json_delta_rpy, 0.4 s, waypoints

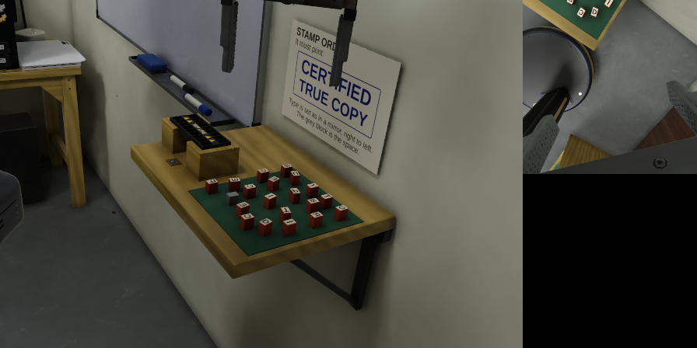R 105 -461 1129, 0 0 -100, 0 -100 0, 110. Base. Camera -487 -497 1304, 88 7 -47, 13 -99 9

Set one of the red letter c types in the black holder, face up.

{"arm": {"position": {"x": 0.4, "y": 0.1, "z": 0.0}, "rotation": {"roll": -0.1, "pitch": 0.0, "yaw": 0.0}}, "base": {"forward": -4.8, "left": -13.9, "turn_left": 2.3}}
